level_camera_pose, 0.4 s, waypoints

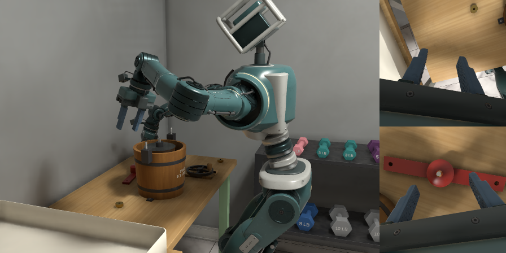R -232 547 1745, -37 92 -8, -18 1 98, 80. L -200 289 1230, -33 94 4, 77 25 59, 47. Base. Camera 634, 0 23 97, 100 1 0
R442637686463592492482501598080 L450572557467594504577525559047 B500500500

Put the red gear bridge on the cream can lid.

R442637686462592492482501598080 L443577555466594500576528558047
